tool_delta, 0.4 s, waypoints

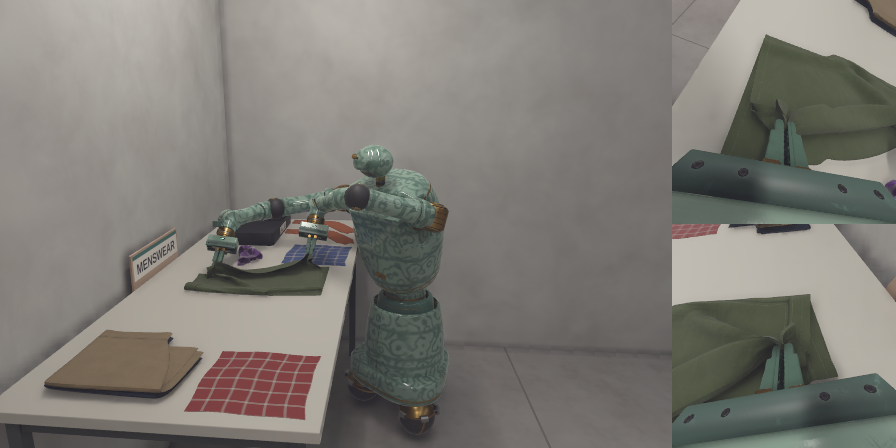R -443 608 1723, -14 65 -75, -99 -13 7, 4. L -104 584 1797, -16 73 -67, -99 -16 7, 3. Base. Camera 1436, 0 25 97, 100 0 0

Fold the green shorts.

R494499501501502501497 L478495508499505499497 B500500500
